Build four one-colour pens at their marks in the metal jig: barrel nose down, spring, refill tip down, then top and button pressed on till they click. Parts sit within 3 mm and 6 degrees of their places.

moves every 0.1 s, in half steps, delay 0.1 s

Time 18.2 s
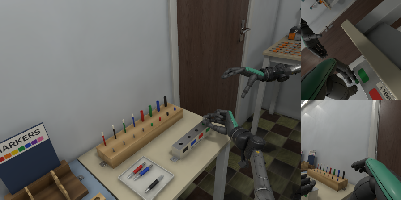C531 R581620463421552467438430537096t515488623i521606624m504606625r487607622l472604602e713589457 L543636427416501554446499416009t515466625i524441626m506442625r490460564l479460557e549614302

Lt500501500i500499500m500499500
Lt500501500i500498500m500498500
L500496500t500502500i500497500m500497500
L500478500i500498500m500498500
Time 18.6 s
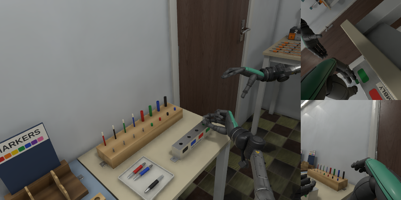C531 R581620463421552467438430537096t515488623i521606624m504606625r487607622l472604602e713589457 L543636427416501554446498416012t515467625i524440626m506440625r490460564l479460557e549614302

L498458499r500500501l500500501
L497448497501498496500
L491450490501494492500t500499500r500500502l500500502
L476464477501486479500
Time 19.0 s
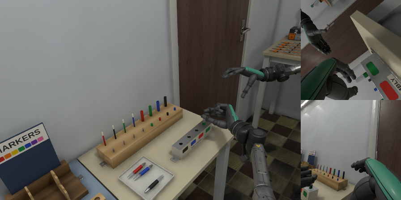C531 R581620463421552467438430537096t515488623i521606624m504606625r487607622l472604602e713589457 L543628427415503553447500415014t515468625i524439626m506439625r490460565l478460558e547612301

L464482464502478465500
L455496454505474457500e492478476
L451506451505470455500e492476474
L448510450504468453500
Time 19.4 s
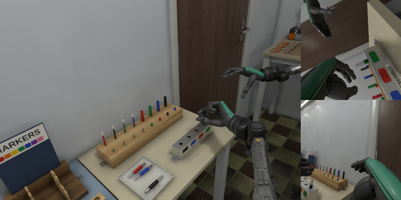C531 R581620463421552467438430537096t515488623i521606624m504606625r487607622l472604602e713589457 L535626418411524540463514408013t515467625i524439626m506439625r490460566l478460559e545608297

L448510450504468453500
L448510450504470453500
L445510451504470453500
L445510451502470452500
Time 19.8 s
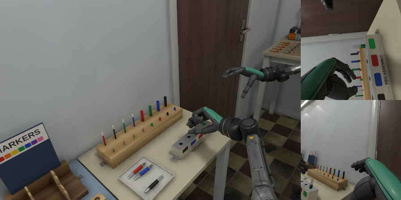C531 R581620463421552467438430537096t515488623i521606624m504606625r487607622l472604602e713589457 L523630405421558519495526404013t515467625i524439626m506439625r490460566l478460559e543600289

L443510450501468454500
L444512448503468455500
L444512448504470453500
L442512448504470453500
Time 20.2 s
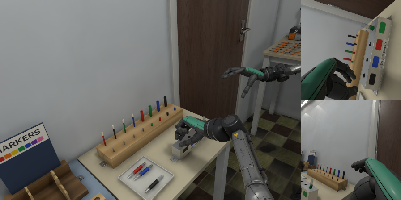C531 R581620463421552467438430537096t515488623i521606624m504606625r487607622l472604602e713589457 L513633395439579507522525406013t515467625i524439626m506439625r490460566l478460559e541592285

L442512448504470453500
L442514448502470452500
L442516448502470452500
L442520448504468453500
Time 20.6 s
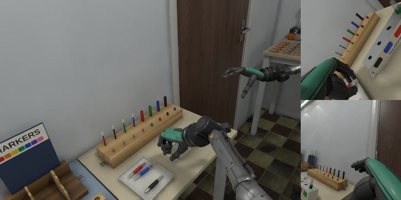C531 R581620463421552467438430537096t515488623i521606624m504606625r487607622l472604602e713589457 L502637383470595499550515414013t515467625i524439626m506439625r490460566l478460559e540580280

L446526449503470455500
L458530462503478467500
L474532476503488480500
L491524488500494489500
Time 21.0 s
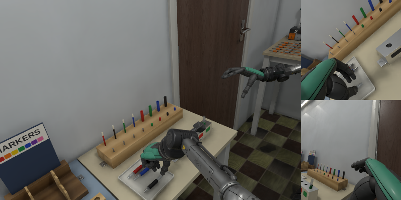C531 R581620463421552467438430537096t515488623i521606624m504606625r487607622l472604602e713589457 L493643374498600499567501426013t515467625i524439626m506439625r490460566l478460559e539576279

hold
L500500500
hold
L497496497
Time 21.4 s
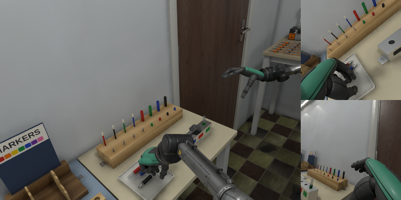C531 R581620463421552467438430537096t515488623i521606624m504606625r487607622l472604602e713589457 L492645373501600499568498427013t515467625i524439626m506439625r490460566l478460559e539577279

L486482486
L473466474
L459450460
L449440452
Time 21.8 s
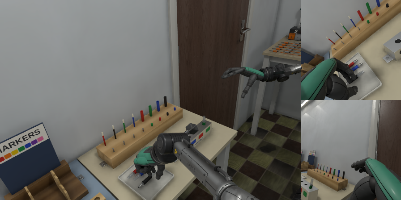C531 R581620463421552467438430537096t515488623i521606624m504606625r487607622l472604602e713589457 L488640369501600498568498427013t515467625i524439626m506439625r490460566l478460559e539573278

L453446458
L468460472
L484478486
hold
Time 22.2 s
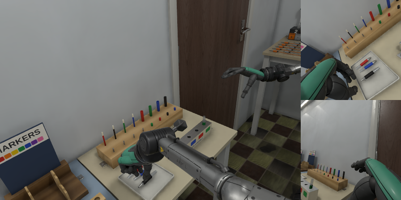C531 R581620463421552467438430537096t515488623i521606624m504606625r487607622l472604602e713589457 L480630361501600499568498427013t515467625i524439626m506439625r490460566l478460559e540561275

hold
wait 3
L501502498
hold
hold
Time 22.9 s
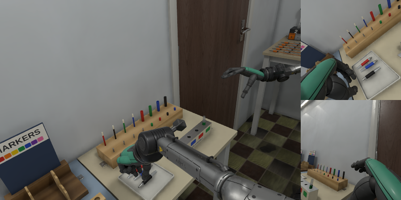C531 R581620463421552467438430537096t515488623i521606624m504606625r487607622l472604602e713589457 L480630361501600498568498427013t515467625i524439626m506439625r490460566l478460559e540561275

L500500500
hold
L500496500
L501484503
L502474505
L509482516
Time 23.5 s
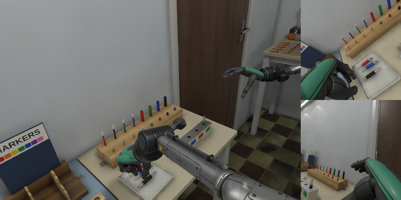C531 R581620463421552467438430537096t515488623i521606624m504606625r487607622l472604602e713589457 L480628362501600498568498427013t515467625i524439626m506439625r490460566l478460559e541560275

L515502529502498501500
L523530544
L526550554500496500500
L527562556500496500500e491586531
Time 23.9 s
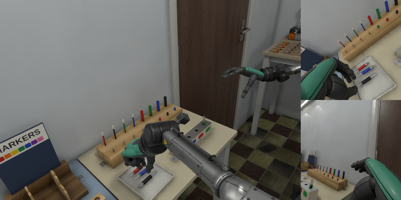C531 R582620463421552467438430537096t515488623i521606624m504606625r487607622l472604602e713589457 L483631368501600499569499428013t515467625i524439626m506439625r490460566l478460559e540567277

L525564549
L517554531
L509542516
L504524506
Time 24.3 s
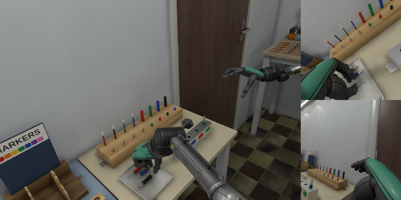C531 R581620463421552467438430537096t515488623i521606624m504606625r487607622l472604602e713589457 L487644378501600499570499429013t515467625i524438626m506439625r490460566l478460559e538584283

hold
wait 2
L500498500500498500500
L501500498
L501506498
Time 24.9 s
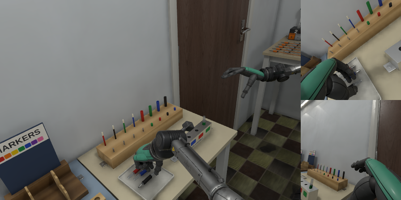C531 R581620463421552467438430537096t515488623i521606624m504606625r487607622l472604602e713589457 L488645378501600499571499429013t515467625i524439626m506439625r490460566l478460559e538584284

L501512498
L500516500
L500516500
L500512500
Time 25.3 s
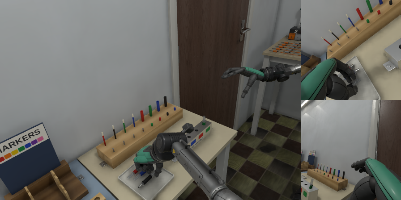C531 R581620463421552467438430537096t515488623i521606624m504606625r487607622l472604602e713589457 L488647378501600499571499429013t515467625i524438626m506439625r490460566l478460559e539585284

L500510500
L500508500
L500508500
hold
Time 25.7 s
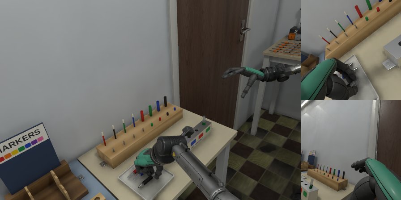C531 R581620463421552467438430537096t515488623i521606624m504606625r487607622l472604602e713589457 L488650378501600499571499429013t515467625i524439626m506439625r490460566l478460559e539587284

Lt500500499
hold
Li500501500
hold
Le496490501
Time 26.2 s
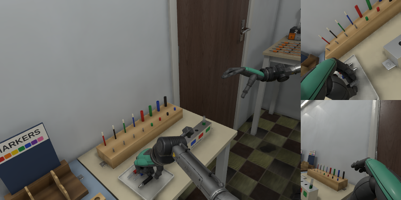C531 R582620463421552467438430537096t515488623i521606624m504606625r487607622l472604602e713589457 L487650378501600499571499429013t515467624i524439626m506439625r490460566l478460559e539587284

Le491478501
Le491476501
Le494480500
Lt500497501i500504500m500504500e493482502
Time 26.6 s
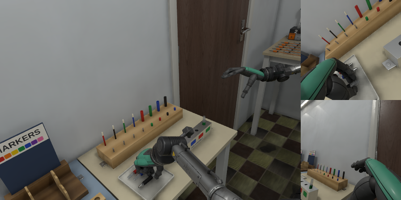C531 R582620463421552467438430537096t515488623i521606624m504606625r487607622l472604602e713589457 L487650378501600500571499429013t515467624i524440626m506439625r490460566l478460559e537583284

Lt500496500i500506500m500505500
L500500500t500495500m500505500
Lt500498499m500501499
Lt500496499i500502499m500501499r500500499l501500499
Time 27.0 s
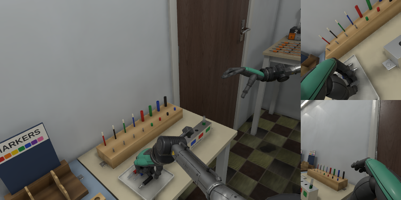C531 R581620463421552467438430537096t515488623i521606624m504606625r487607622l472604602e713589457 L487650378501600499571499429009t515466625i524443626m507442626r490460566l478460559e537581285

L501498498r500500498
L501496498l500500498
L500490500t501496499i499501499
L501482503
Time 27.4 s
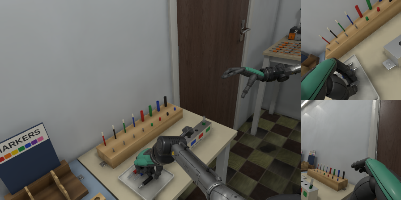C531 R581620463421552467438430537096t515488623i521606624m504606625r487607622l472604602e713589457 L488650377501600499571499429008t515466625i524443626m507442625r490460564l479460558e537581285

L502466505502502501500
L511450512509508499500
L526436535525520496500
L541428557539530492500
